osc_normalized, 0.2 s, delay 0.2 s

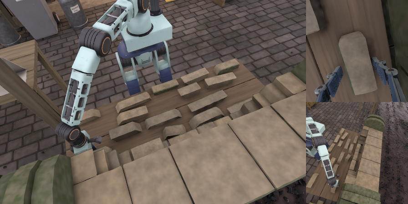R 497 -452 44, 1 0 -100, 100 2 1, 78. Base. Camera 918 -203 919, -57 13 -81, 36 93 -10

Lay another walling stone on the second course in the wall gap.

[0.005, 0.002, -0.002, 0.000, 0.000, 0.000, 0.35, 0.000, 0.000, 0.000]
